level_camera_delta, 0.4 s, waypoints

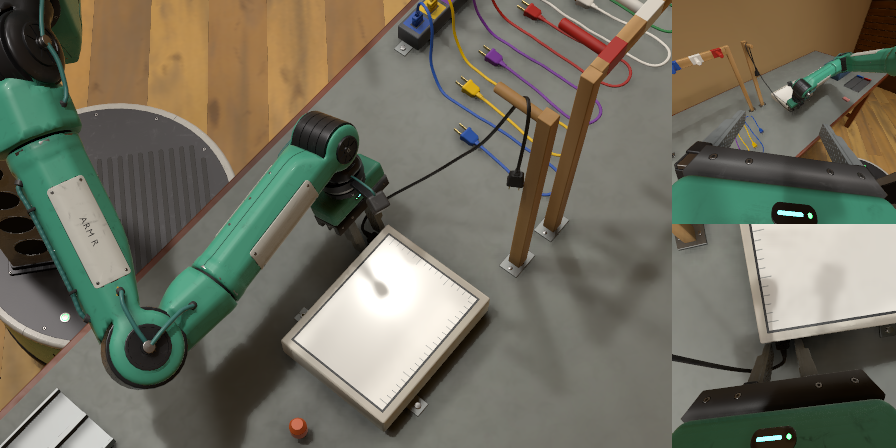R -27 1501 747, 26 94 -22, -64 0 -77, 32. L -73 1105 1155, 19 41 -89, -97 24 -10, 110. Camera 1525, -4 89 45, 100 5 0

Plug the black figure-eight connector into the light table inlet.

R499496501500500500501 L501500500
